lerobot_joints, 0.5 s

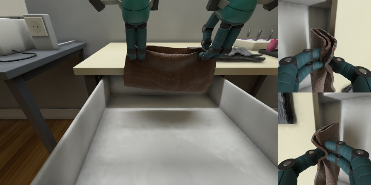R joints 87 68 -53 127 60 -91 -104, 516 -179 862, 46 -1 -89, -89 -1 -46, 0, tips 0 -8 141, 12 8 144, -12 7 144. L joints 106 41 -70 113 -120 94 92, 514 5 862, 46 -1 -89, 89 0 46, 1, tips 0 9 142, 12 -9 144, -12 -9 143. Torso joints 380. Base. Head 0 30. Camera 185 0 928, 87 0 -50, 0 -100 0
{"right_j1.pos": 86.8, "right_j2.pos": 68.0, "right_j3.pos": -52.8, "right_j4.pos": 127.2, "right_j5.pos": 60.4, "right_j6.pos": -90.8, "right_j7.pos": -104.2, "right_grip.pos": 0, "right_thumb_x.pos": 0.0, "right_thumb_y.pos": -7.6, "right_thumb_z.pos": 141.3, "right_index_x.pos": 11.5, "right_index_y.pos": 8.0, "right_index_z.pos": 143.9, "right_middle_x.pos": -11.5, "right_middle_y.pos": 7.5, "right_middle_z.pos": 144.0, "left_j1.pos": 106.1, "left_j2.pos": 40.8, "left_j3.pos": -69.5, "left_j4.pos": 112.9, "left_j5.pos": -120.3, "left_j6.pos": 94.3, "left_j7.pos": 92.4, "left_grip.pos": 1, "left_thumb_x.pos": 0.0, "left_thumb_y.pos": 9.5, "left_thumb_z.pos": 141.8, "left_index_x.pos": 11.5, "left_index_y.pos": -9.1, "left_index_z.pos": 143.6, "left_middle_x.pos": -11.5, "left_middle_y.pos": -8.7, "left_middle_z.pos": 143.3, "t1.pos": 379.9, "forward.pos": 0.0, "left.pos": 0.0, "turn_left.pos": 0.0, "pan.pos": 0.0, "tilt.pos": 29.9}

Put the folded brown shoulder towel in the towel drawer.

{"right_j1.pos": 79.2, "right_j2.pos": 66.9, "right_j3.pos": -58.1, "right_j4.pos": 130.1, "right_j5.pos": 39.4, "right_j6.pos": -84.8, "right_j7.pos": -99.6, "right_grip.pos": 0, "right_thumb_x.pos": 0.0, "right_thumb_y.pos": 23.5, "right_thumb_z.pos": 118.2, "right_index_x.pos": 11.5, "right_index_y.pos": -18.9, "right_index_z.pos": 128.1, "right_middle_x.pos": -11.5, "right_middle_y.pos": -19.2, "right_middle_z.pos": 128.2, "left_j1.pos": 101.5, "left_j2.pos": 39.4, "left_j3.pos": -77.1, "left_j4.pos": 115.4, "left_j5.pos": -138.6, "left_j6.pos": 91.9, "left_j7.pos": 98.2, "left_grip.pos": 0, "left_thumb_x.pos": 0.0, "left_thumb_y.pos": -23.5, "left_thumb_z.pos": 117.6, "left_index_x.pos": 11.5, "left_index_y.pos": 18.4, "left_index_z.pos": 127.8, "left_middle_x.pos": -11.5, "left_middle_y.pos": 17.2, "left_middle_z.pos": 128.7, "t1.pos": 379.9, "forward.pos": 0.1, "left.pos": 0.0, "turn_left.pos": 0.0, "pan.pos": 0.1, "tilt.pos": 29.8}
